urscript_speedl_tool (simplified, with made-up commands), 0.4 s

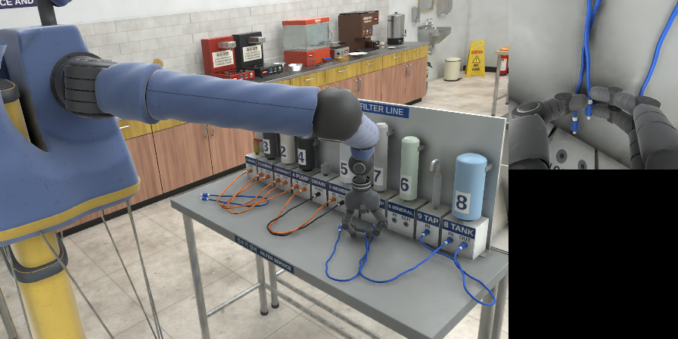R 303 774 1313, 4 100 4, -97 3 25, 3, tips 0 -20 159, 15 4 160, -15 8 161. Camera 788, -3 36 93, 100 8 0

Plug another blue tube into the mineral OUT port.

speedl(in_tool([-0.018, -0.002, -0.118, -0.06, -0.69, 0.00]), a=5)
rq_move(255)
set_thumb([0.000, 0.009, -0.003])
set_index([0.000, -0.008, -0.002])
set_middle([0.000, -0.006, -0.001])
